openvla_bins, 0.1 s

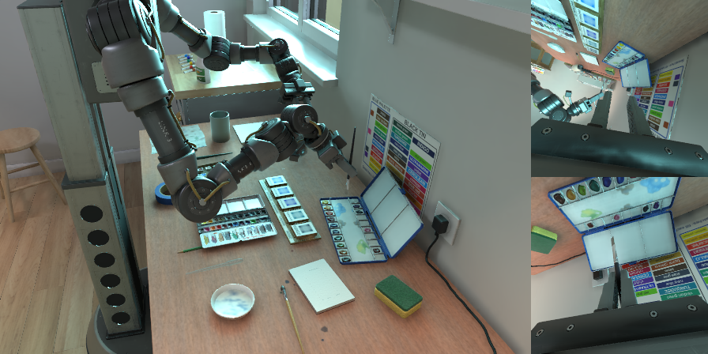R 226 -17 1094, 70 60 40, -4 -53 85, 6. L 138 -217 1410, 29 84 -46, 92 -12 37, 26. Base. Camera 786, 0 -85 -53

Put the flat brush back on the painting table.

128 128 128 128 128 128 0 128 128 128 128 128 128 61 131 128 126
